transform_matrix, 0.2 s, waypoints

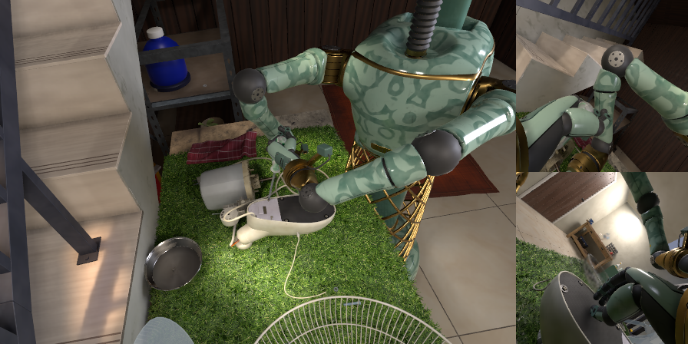R 286 -112 102, 36 35 -86, 37 79 48, 8, tips 12 29 103, 18 50 105, 4 50 105. L 255 -182 285, -94 -32 -12, -30 95 -10, 0, tips 30 -57 88, 15 -31 53, 5 -31 51. Camera 730 144 740, -52 -48 -71, -60 79 -10
right matrix: -0.854 0.372 0.364 0.286 0.496 0.793 0.354 -0.112 -0.157 0.483 -0.861 0.102; gripper: 0.008; thumb: 0.012 0.029 0.103; index: 0.018 0.050 0.105; middle: 0.004 0.050 0.105
left matrix: -0.146 -0.305 -0.941 0.255 0.053 0.948 -0.315 -0.182 0.988 -0.096 -0.122 0.285; gripper: 0.000; thumb: 0.030 -0.057 0.088; index: 0.015 -0.031 0.053; middle: 0.005 -0.031 0.051

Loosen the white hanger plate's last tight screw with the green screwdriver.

right matrix: -0.854 0.373 0.362 0.287 0.495 0.795 0.350 -0.113 -0.157 0.478 -0.864 0.095; gripper: 0.031; thumb: 0.011 0.007 0.106; index: 0.018 0.049 0.105
left matrix: -0.102 -0.508 -0.855 0.258 0.051 0.856 -0.514 -0.195 0.993 -0.097 -0.061 0.283; thumb: 0.028 -0.061 0.085; index: 0.016 -0.034 0.049; middle: 0.005 -0.034 0.047
